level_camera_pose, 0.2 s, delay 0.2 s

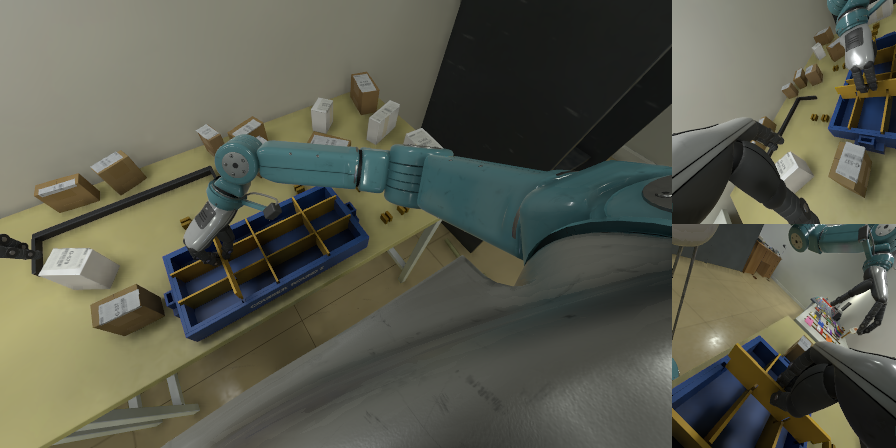R -233 506 238, -3 100 -6, -81 -6 -59, 0, tips 16 40 124, 21 55 126, 4 54 125. L -482 389 129, 0 100 0, 2 0 -100, 96, tips 15 12 123, 21 -106 124, 4 -106 125. Base. Head -31 58. Camera 604, 0 85 53, 100 0 0
R442627309497600494419494441000t500500500i500500500m500500500 L380597282500600500502500400096t500500500i500500500m500500500 B500500500 E500500

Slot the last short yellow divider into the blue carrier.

R442630309497600494419494441000t501510496i499493498m500496498 L379597282
